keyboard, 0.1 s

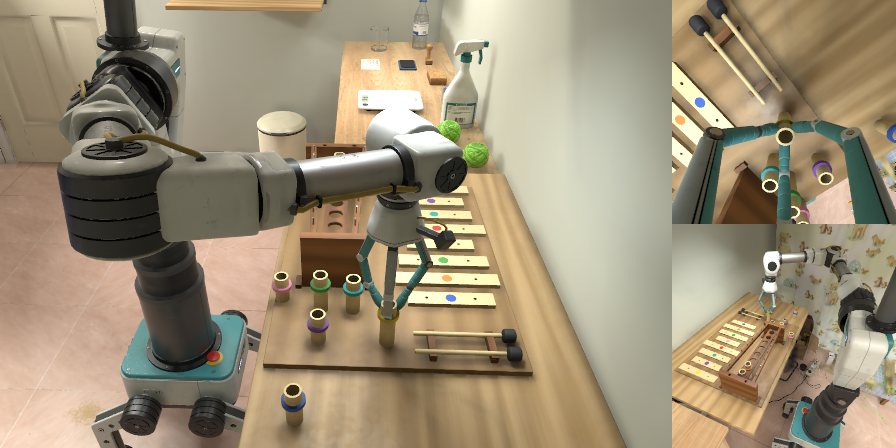R 89 602 631, 0 100 -1, -94 0 -34, 20, tips 0 -15 199, 16 9 199, -14 9 199. Base. Camera 699, 0 57 82, 100 0 0

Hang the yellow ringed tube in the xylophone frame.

> d1 r8 w6 x15
